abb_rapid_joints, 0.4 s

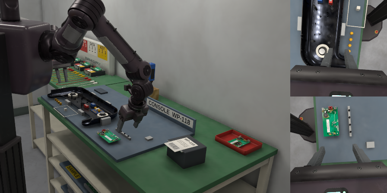R joints 47 146 -102 123 -34 35 17, 98 -482 112, 25 34 -91, 81 -59 0, 74. L joints 106 21 -119 82 -59 35 29, 509 54 130, -20 -28 -94, -81 59 0, 30. Torso joints 772. Base. Camera -986 -841 664, 91 24 -34, 27 -96 4
T_ROB_R: MoveAbsJ [47.1,146.5,-101.9,122.8,-33.6,35.3,16.6], vmax, fine, tool0;
T_ROB_R: g_MoveTo 74.0;
T_ROB_L: MoveAbsJ [105.7,21.5,-119.2,82.4,-58.6,35.5,28.8], vmax, fine, tool0;
T_ROB_L: g_MoveTo 30.4;
Set_torso [772.4];
Set_base [0.0,0.0,0.0];

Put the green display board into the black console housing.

T_ROB_R: MoveAbsJ [47.1,146.4,-102.3,122.3,-33.4,35.6,16.2], vmax, fine, tool0;
T_ROB_L: MoveAbsJ [105.9,21.6,-119.0,82.9,-58.7,35.1,29.2], vmax, fine, tool0;
Set_base [49.5,65.7,-1.0];
